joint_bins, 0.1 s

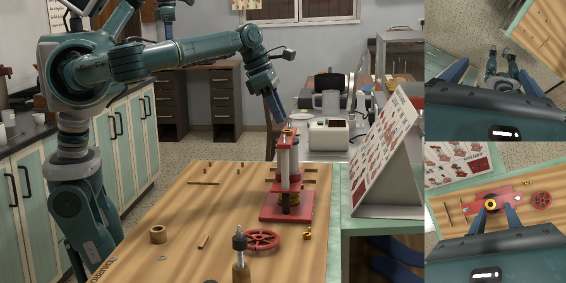R joints 110 63 -104 87 -97 80 -135, 553 -431 1143, 34 -15 -93, -37 -93 1, 40. L joints 143 43 -103 114 -45 98 -111, 316 157 1294, 0 0 -100, 0 -100 0, 110. Torso joints 484. Base. Camera 243 -1668 1442, 11 96 -27, 99 -13 -6

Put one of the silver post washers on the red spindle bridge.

126 140 127 138 127 129 130 94 128 128 128 128 128 128 128 255 128 128 128 128
